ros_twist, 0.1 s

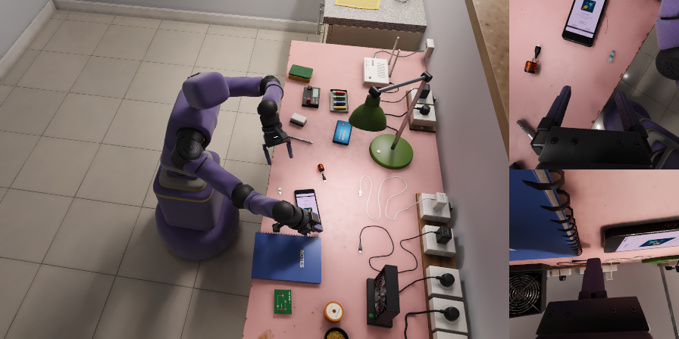R 566 -336 31, 68 16 -72, -24 97 -1, 0. L 412 -105 69, 34 -51 -79, -89 -44 -10, 68. Camera 451 -908 1143, -9 57 -82, 99 16 0

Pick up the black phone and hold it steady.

right_twist: {linear: {x: -0.008, y: 0.005, z: 0.001}, angular: {x: 0.00, y: 0.00, z: 0.00}}
right_gripper: {position: 0.000}
left_twist: {linear: {x: 0.000, y: 0.000, z: 0.000}, angular: {x: 0.00, y: 0.00, z: 0.00}}
left_gripper: {position: 0.068}
